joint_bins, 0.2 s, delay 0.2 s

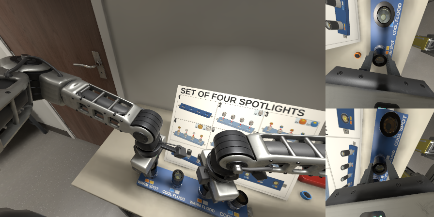R joints 76 30 -99 127 -110 85 -13, 286 -70 73, 0 0 -100, -93 -36 0, 35. L joints 86 37 -110 128 74 -75 -8, 296 110 73, -1 0 -100, -98 21 1, 35. Torso joints 431. Base. Camera 120 23 510, 71 20 -67, 27 -96 0

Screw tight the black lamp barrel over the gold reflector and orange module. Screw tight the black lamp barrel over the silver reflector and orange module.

118 129 137 128 122 136 209 60 133 126 122 128 130 132 46 61 129 128 128 128
